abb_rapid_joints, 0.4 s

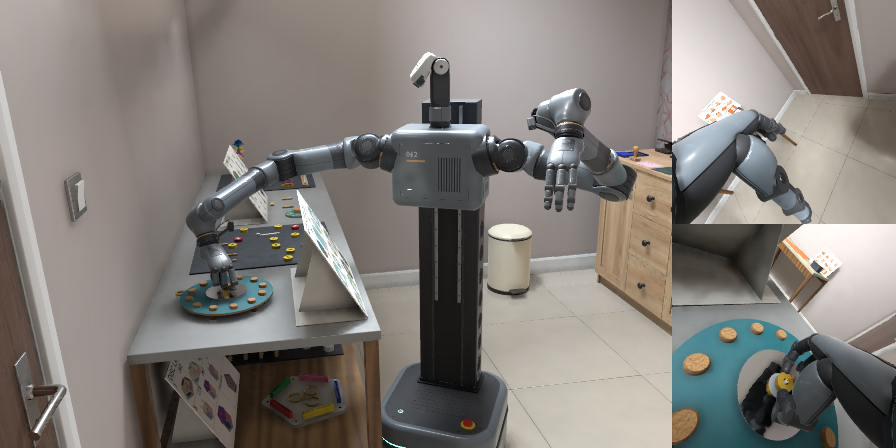R joints 30 80 -36 71 121 -64 -71, 543 -513 38, 0 -1 -100, 59 81 -1, 11, tips 17 27 107, 26 64 109, 6 45 63, -14 43 56. L joints 13 75 24 127 77 -99 34, 476 375 349, 0 0 -100, -100 0 0, 96, tips 17 13 122, 29 -106 123, 6 -107 125, -18 -107 121. Torso joints 618. Base. Camera 1896 460 736, -87 -39 -30, -39 92 -5
T_ROB_R: MoveAbsJ [29.6,80.2,-36.3,70.9,120.9,-63.9,-70.6], vmax, fine, tool0;
T_ROB_R: g_MoveTo 11.0;
T_ROB_R: Set_thumb [17.2,27.1,107.4];
T_ROB_R: Set_index [25.5,64.2,108.7];
T_ROB_R: Set_middle [5.6,45.2,63.2];
T_ROB_R: Set_ring [-13.6,43.3,56.0];
T_ROB_L: MoveAbsJ [13.2,75.1,24.3,127.4,77.0,-98.6,33.5], vmax, fine, tool0;
T_ROB_L: g_MoveTo 96.0;
T_ROB_L: Set_thumb [16.8,12.6,122.0];
T_ROB_L: Set_index [29.1,-106.0,123.5];
T_ROB_L: Set_middle [5.6,-106.9,124.6];
T_ROB_L: Set_ring [-18.0,-107.0,121.0];
Set_torso [618.1];
Set_base [0.0,0.0,0.0];

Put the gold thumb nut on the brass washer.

T_ROB_R: MoveAbsJ [24.7,90.5,-42.6,86.7,116.9,-39.6,-40.9], vmax, fine, tool0;
T_ROB_R: g_MoveTo 0.0;
T_ROB_R: Set_thumb [18.5,32.0,105.5];
T_ROB_R: Set_index [24.5,58.1,106.2];
T_ROB_R: Set_middle [5.6,45.2,63.3];
T_ROB_R: Set_ring [-13.4,43.4,56.0];
T_ROB_L: MoveAbsJ [12.9,74.9,24.2,127.5,76.7,-98.4,33.5], vmax, fine, tool0;
Set_torso [620.1];
Set_base [-0.1,0.0,0.0];
